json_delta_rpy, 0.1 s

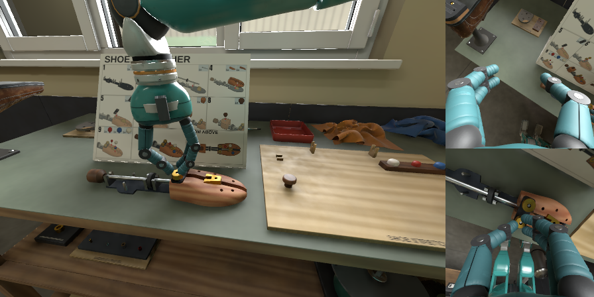R 479 45 76, 0 -4 -100, 21 -98 4, 5, tips 0 -11 145, 12 10 146, -12 11 146. L 506 349 259, 60 16 -79, 26 -97 0, 69, tips 0 44 145, 12 -43 147, -12 -43 147. Base. Head -7 28. Camera 197 -11 253, 88 -11 -46, -12 -99 0

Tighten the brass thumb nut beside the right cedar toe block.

{"right": {"position": {"x": 0.0, "y": -0.6, "z": -0.1}, "rotation": {"roll": -0.2, "pitch": 0.1, "yaw": -11.6}, "grip": 0.05}}
